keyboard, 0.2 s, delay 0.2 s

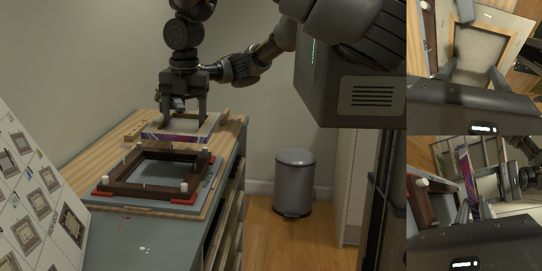R -56 324 1133, 21 0 -98, 0 -100 0, 22. L -43 315 1042, 0 100 2, 98 1 -20, 75. Base. Camera 472, 0 32 95, 100 -1 0

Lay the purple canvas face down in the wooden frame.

R> a1 r1 w6 z6 L> z4
